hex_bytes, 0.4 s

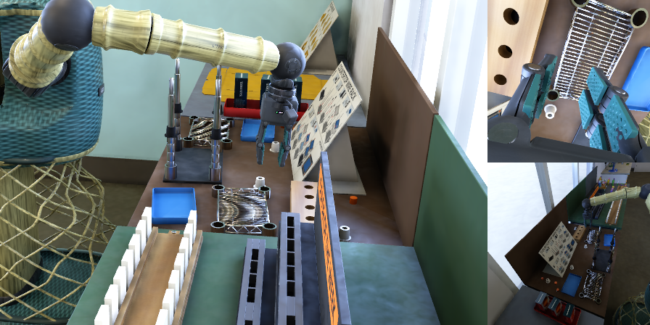R 94 592 1512, -9 100 0, -100 -9 -3, 40. Base. Camera 753, 2 38 93, 100 -5 0

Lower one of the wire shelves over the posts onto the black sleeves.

A737E992A800800800A4E800800800
